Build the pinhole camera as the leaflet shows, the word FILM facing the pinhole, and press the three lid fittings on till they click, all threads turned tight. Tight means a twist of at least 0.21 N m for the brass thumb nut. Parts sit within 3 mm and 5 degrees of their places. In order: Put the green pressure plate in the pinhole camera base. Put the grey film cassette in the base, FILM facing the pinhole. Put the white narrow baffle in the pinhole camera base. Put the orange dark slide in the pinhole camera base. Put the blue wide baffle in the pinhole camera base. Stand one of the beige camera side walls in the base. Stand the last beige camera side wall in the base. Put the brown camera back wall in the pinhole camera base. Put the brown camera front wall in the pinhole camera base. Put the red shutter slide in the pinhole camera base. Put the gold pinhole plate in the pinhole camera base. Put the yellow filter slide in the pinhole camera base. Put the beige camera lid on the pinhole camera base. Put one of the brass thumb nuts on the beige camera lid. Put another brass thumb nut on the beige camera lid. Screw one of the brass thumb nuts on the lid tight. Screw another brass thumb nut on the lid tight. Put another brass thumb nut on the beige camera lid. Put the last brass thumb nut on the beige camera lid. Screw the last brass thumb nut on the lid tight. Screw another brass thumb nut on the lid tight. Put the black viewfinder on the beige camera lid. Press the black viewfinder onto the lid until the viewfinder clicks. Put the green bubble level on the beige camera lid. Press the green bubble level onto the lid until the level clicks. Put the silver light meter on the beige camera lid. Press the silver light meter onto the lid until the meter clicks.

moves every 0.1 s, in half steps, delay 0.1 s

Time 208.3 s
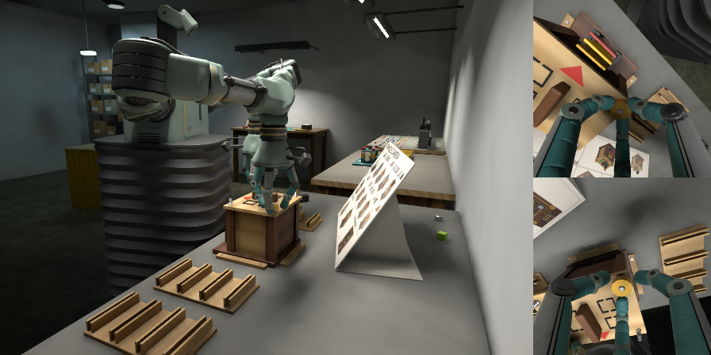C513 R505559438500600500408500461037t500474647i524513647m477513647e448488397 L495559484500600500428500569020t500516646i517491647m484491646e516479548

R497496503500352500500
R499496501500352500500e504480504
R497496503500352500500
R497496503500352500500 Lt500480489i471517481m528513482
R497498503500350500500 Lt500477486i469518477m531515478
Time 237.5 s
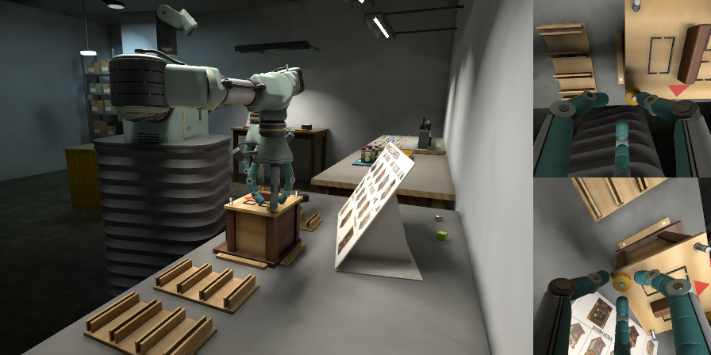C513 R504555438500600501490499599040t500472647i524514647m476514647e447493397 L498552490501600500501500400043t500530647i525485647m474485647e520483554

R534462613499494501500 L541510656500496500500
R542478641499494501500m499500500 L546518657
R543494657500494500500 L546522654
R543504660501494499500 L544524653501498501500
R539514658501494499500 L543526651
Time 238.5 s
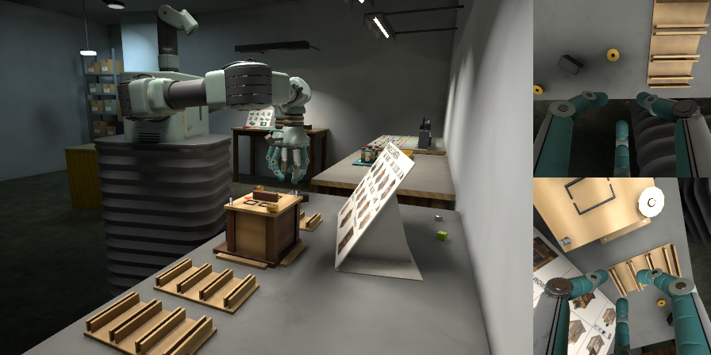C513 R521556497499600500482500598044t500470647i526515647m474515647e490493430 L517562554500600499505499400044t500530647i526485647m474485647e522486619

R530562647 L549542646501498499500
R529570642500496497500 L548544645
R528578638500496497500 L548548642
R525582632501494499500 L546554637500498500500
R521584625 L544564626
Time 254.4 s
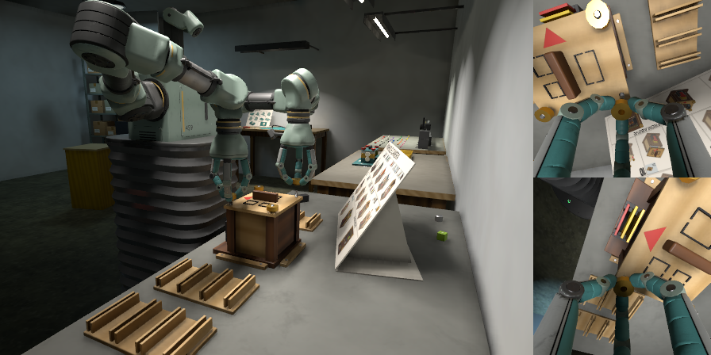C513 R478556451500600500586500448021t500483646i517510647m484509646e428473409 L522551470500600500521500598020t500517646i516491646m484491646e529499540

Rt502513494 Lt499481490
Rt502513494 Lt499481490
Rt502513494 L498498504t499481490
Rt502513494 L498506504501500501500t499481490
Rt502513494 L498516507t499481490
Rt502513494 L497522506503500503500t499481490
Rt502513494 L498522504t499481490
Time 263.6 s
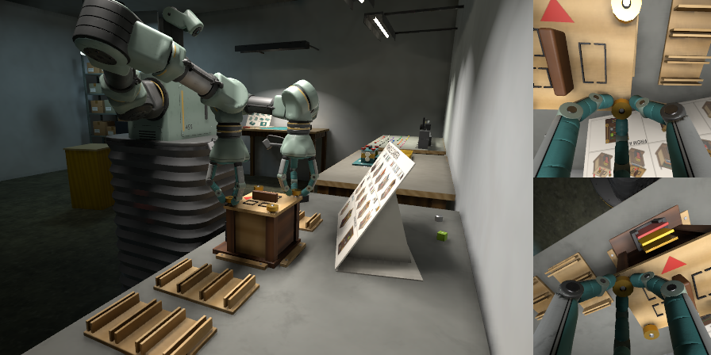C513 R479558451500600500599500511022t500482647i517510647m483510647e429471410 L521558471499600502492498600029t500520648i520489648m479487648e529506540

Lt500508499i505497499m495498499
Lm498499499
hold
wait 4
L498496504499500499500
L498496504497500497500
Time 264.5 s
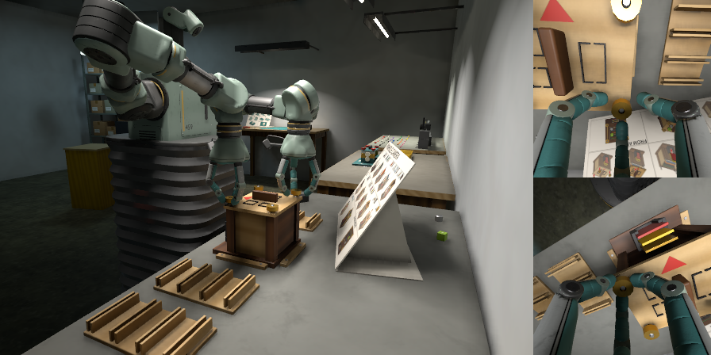C513 R479558451500600500599500511022t500482647i517510647m483510647e429471410 L521558471499600502492498600045t500530647i526485647m474485647e529506540

hold
L498498504497500497500
hold
hold
hold
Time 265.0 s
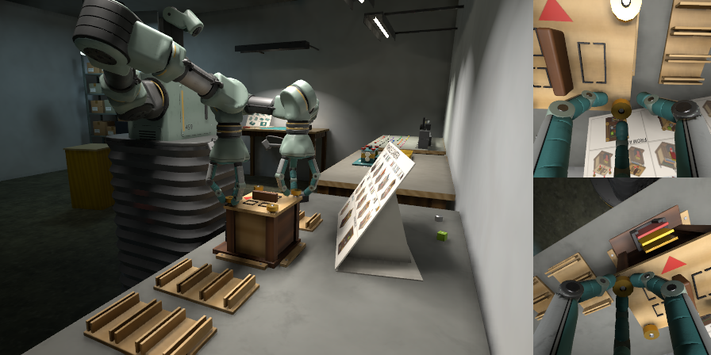C513 R479558451500600500599500511022t500482647i517510647m483510647e429471410 L521558471501600500492500600045t500530647i526485647m474485647e529506540

hold
hold
Rm511496495
L500496506
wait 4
Lt500494500i496502500m504503500
hold
Lt500494500i496502500m504503500
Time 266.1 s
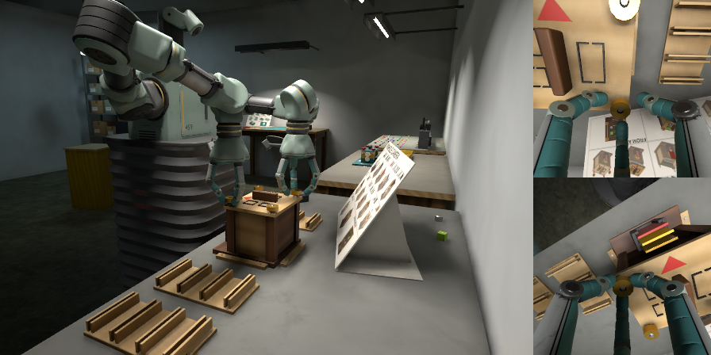C513 R479558451500600500599500511022t500482646i517510647m483510647e429471410 L521558471501600500492500600043t500529647i526485647m474485647e529506541

Lt500494500i496502500m504502500
Lt500494500i496502500m504502500
Lt500494500i496502500m504502500
Lt500494500i496503500m504502500
Lt500494500i496503500m504502500
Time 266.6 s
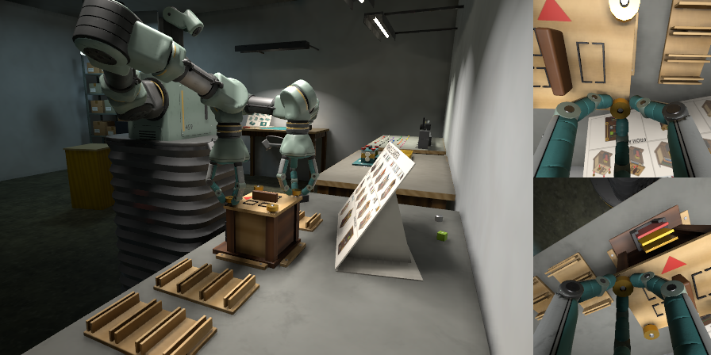C513 R479558451500600500599500511022t500482646i517510647m483510647e429471410 L521558471501600500492500600027t500519647i520489647m480489647e529506541

Lt500498500i499501500m501500500
Lt500496497i494503497m506503497
Lt500492495i488506494m511507494
Lt500489494i485508492m515509492
Lm514508493
hold
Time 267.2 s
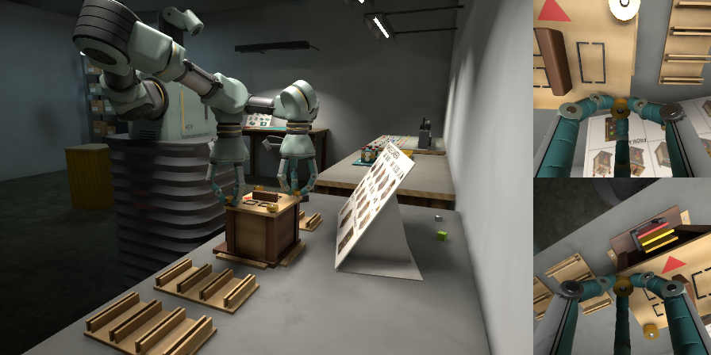C513 R479558451500600500599500511022t500482646i517510647m483510647e429471410 L521558471501600500492500600022t500516646i518490646m482490646e529506541

hold
R498496504500548500500 L500496503500548500500
R498496504500596500500 L500496503500596500500
R498496504500636500500 L498496504500634500500
R500496503500646500500e499518496 L497496503499644501500
R500496503500650500500i488495495m510493495 L497496503499646501500
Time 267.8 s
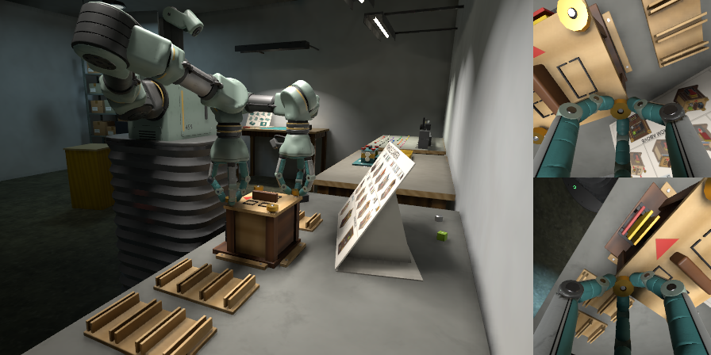C513 R479558451500600500591500459022t500482646i518509647m484511646e429473409 L522558471501600500543500590022t500516646i517489646m482491646e530503541

R500496503499650499500t500509496i486494494m511493494 L497496503500648500500t500491496i490508495m513504494
R499496501499650499500t500511495i485494493m512492493 L497496503500648500500t500492497i492507496m512503495
R499496501499648499500i484493493m514493493 L496498504500648500500t500491496i491508495m514503494
R499496501500650500500 L496498504500648500500t500490495i490508494m516505493
R499496501500650500500 L496498504500648500500t500489495i489508494
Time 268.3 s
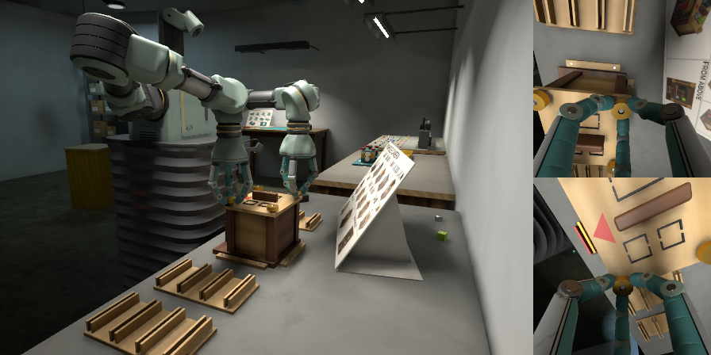C513 R479558451500600500506500400022t500482647i517509647m484510646e428478408 L522558471500600500600500505022t500517646i517490646m481491646e530497541

R499496501500650500500i485494493m513493493e502520496 L497496506500648500500e495482494
R499496501499650499500 L497496506500646500500i489508494
R499496501499650499500 L497498506500646500500
R497496503500650500500 L497498506501646499500
R497496503500650500500 L497498506501648499500
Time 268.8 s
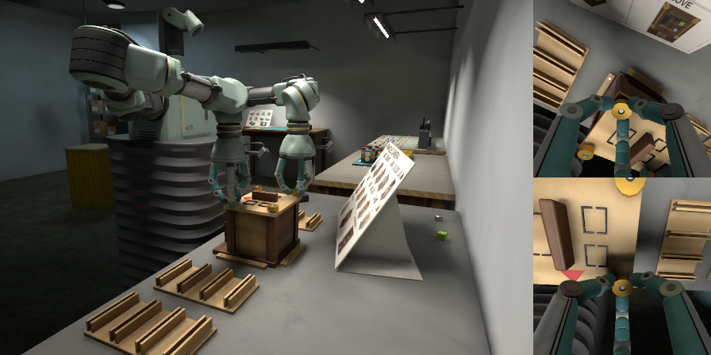C513 R479558451500600500414500449022t500482647i517509647m484510646e428482406 L521558471500600499552500414022t500516646i517490646m481491646e530492541

R497496503500650500500 L498496507501648499500
R497496503500650500500e500522497 L498496507500648500500
R497496503500650500500 L500498508500646500500
R496496504500650500500 L501498507500646500500
R496496504500650500500 L501498507500646500500
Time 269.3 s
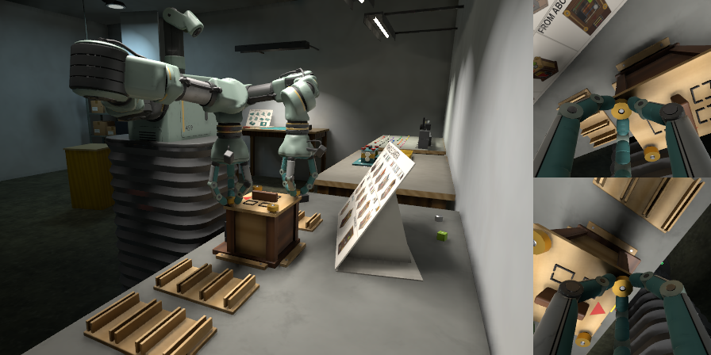C513 R479559451500600500415500553022t500482647i517510647m484509646e427488405 L521558470500600500449500414022t500517647i517490646m482491646e529487540

R496496504500648500500 L503498506500648500500
R496496504501648501500e501526499 L503498506500648500500
R496496504501648501500 L503498506499648499500
R496496504500650500500 L503498506499646499500
R496496504500650500500 L504498504499646499500e497500497
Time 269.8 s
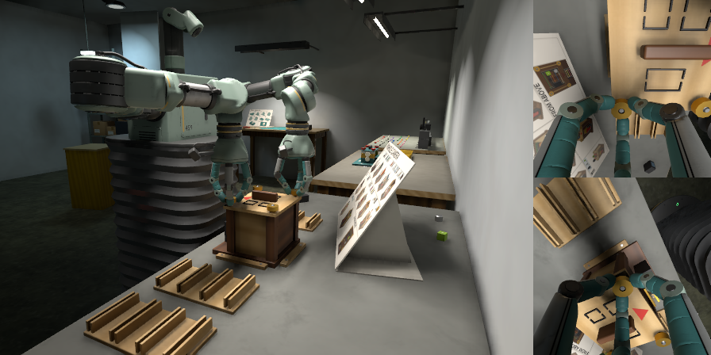C513 R479559451500600500507500600022t500482647i516510647m483510646e427493405 L521558471499600500400499504022t500517647i517491646m482491646e528484540

R497496503500642500500t500509496i489495495m511494495 L504498504500640497500t500491496i492506496m511503495
R497496503500604500500t500503499i496498499m504498499 L503498503500602497500t500497499i497502499m504501499
R498496504500560500500t500499500i501500500m499500500 L503496503500558500500t500501500i500499500m499500500
Rt500497500i502501500m498501500 L501498501500522500500t500502500i501498500m497499500
Rt500496500i502502500m497501500 L503498503t500503500i502498500m497498500
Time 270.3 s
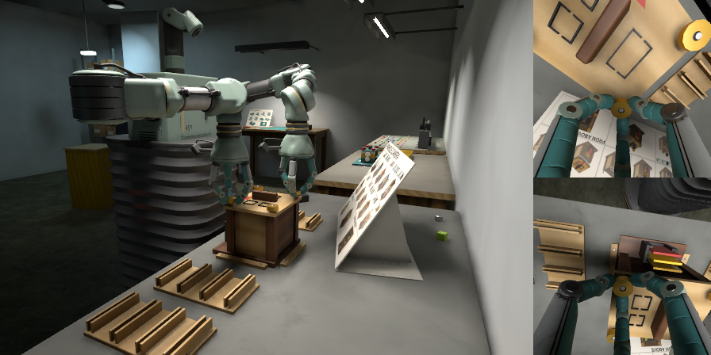C513 R479558451500600500576500565025t500481647i518510647m482511647e427499405 L521558471500600500431500573025t500519647i519490647m481491646e527483540

Rt500496500i503502500m497502500 Lt500503499i503498499m496498500
Rt500494500i504502500m495502500 Lt500507499i504497500m497497500
Rm497502500 Lt500507499i502498500
Lt500504500
R499496501500490500500 L497496503500490500500
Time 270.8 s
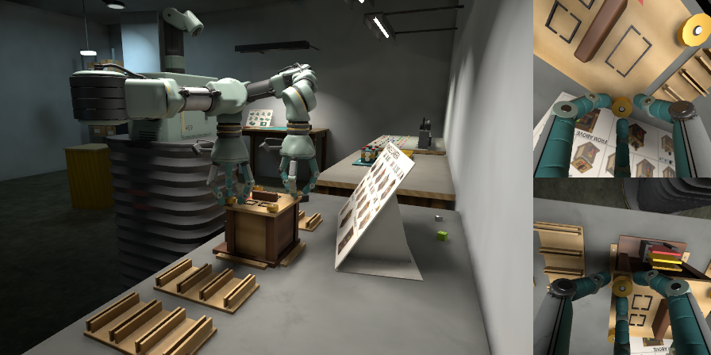C513 R479559451500600500577500564036t500474647i522513647m477513647e427499405 L522558471500600500433500574036t500527646i522487646m478487646e527483540

R499496501500448500500e501484501 L497496503500448500500
R499498501500400500500 L497498503500402500500
R498498504500366500500 L497498503500368500500
R498498504499354501500 L498498504500356500500
R498496504499352501500 L498498504499354499500
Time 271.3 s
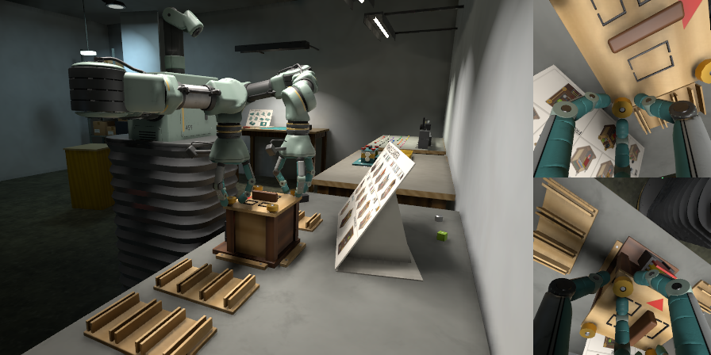C513 R479559451500600500532500595037t500474647i522513647m477513647e427496405 L521558471500600500404500528037t500527646i522487646m477487646e527484540

R500496503500350500500e504468504 L498498504499352499500
R500496503500350500500 L498498504500354500500
R500496503500350500500 L498496504500352500500e504524502
R497496503500352500500 L500496503500354500500
R497496503500352500500 L498498504500352500500
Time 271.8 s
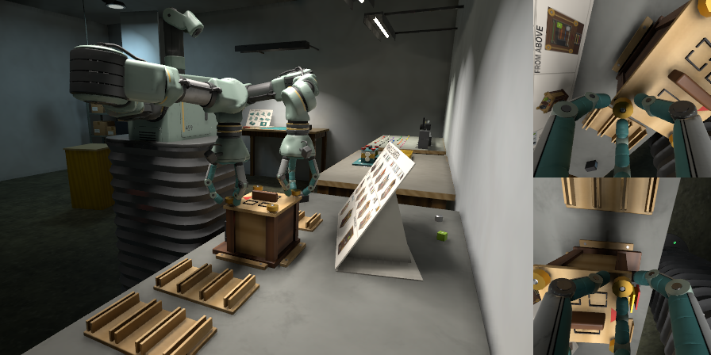C513 R479558451500600500438500579037t500474647i522513647m477513647e427490405 L521558471500600500422500437037t500527646i522487646m477487646e528486540

R498498504500352500500 L497498503500354500500
R498498504499350501500 L497498503500354500500
R500498503499350501500 L497496503500354500500
R499496501500350500500e503472506 L498498504500352500500
R500496503500352500500 L498496504499352499500
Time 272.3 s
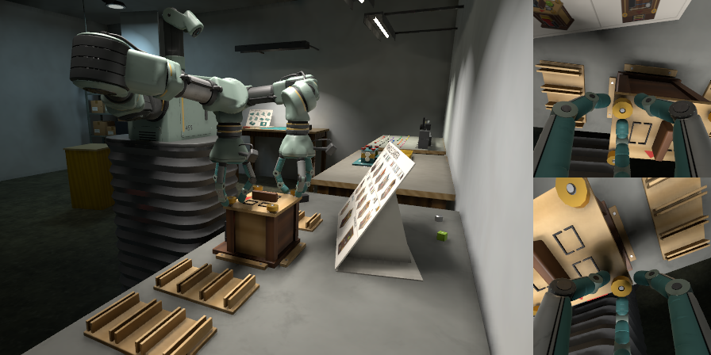C513 R479558451499600499402499482037t500474647i522513647m477513647e428485406 L521558471500600500518500402037t500527646i522487646m477487646e529490541

R498496504500352500500 L498498504501354499500
R498496504500352500500 L497498503500354500500e500530494
R497496503500350500500 L499498501500354500500
R499496501500350500500 L499498501500352500500
R499498501500350500500 L498498504500352500500
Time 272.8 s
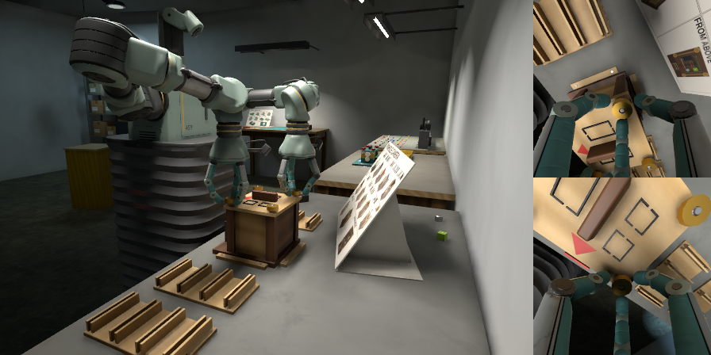C513 R479558451500600500481500402037t500474647i522513647m477513647e428479407 L521558471500600500598500480037t500527646i522487646m477487646e530495541

R500498503500352500500e510478510 L498498504500354500500
R500498503500352500500 L498496504500354500500
R498496504499352501500 L498496504500354500500
R498496504499350501500 L498498504500352500500
R498496504499350501500 L497498503500354500500e495540494
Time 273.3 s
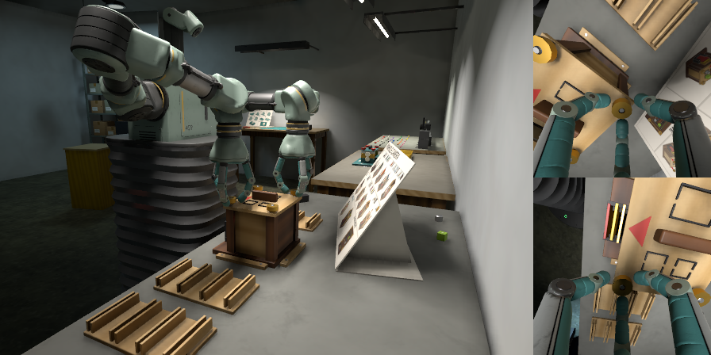C513 R479558451500600500578500438037t500474647i522513647m477513647e429475409 L521558471500600500564500577037t500527646i522487646m477487646e530500541

R500498503500360500500t500505500i495497500m505497500 L497498503500364500500t500495500i497502500m503502500
R499496501500402500500 L497496503500402500500
R499498501500446500500t500505500i495497500m505497500 L500498503500446500500t500495500i496502500m503502500
Rt500505500i494497500m505497500 Lt500495500i496502500m504502500
R498498504t500505500i499499499m505497499 L498498504t500495500
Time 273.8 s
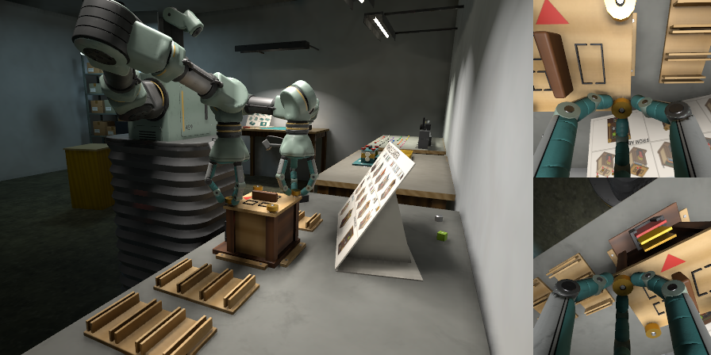C513 R479558451500600500600500510027t500479647i519511647m482511647e429471410 L521558471500600500494500600028t500522646i519489646m480489646e529506541

Rt500505500i499499499m503498499 Lt500495500i496502500m503502500
R498498504500500500500t500502499i495496498m504498498 Lt500499500i500501500m501500500
Rt500506497i489493496m509495496 Lt500496498i494504497m506503497
R498498504500510500500t500508496i487492494m512493494 L498498504500510500500t500492496i490507495m511506495
R497496503500552500500 L498498504500552500500t500489495i487508493m514508493
R497496503500600500500e500512497 L498496504500598500500t500490495
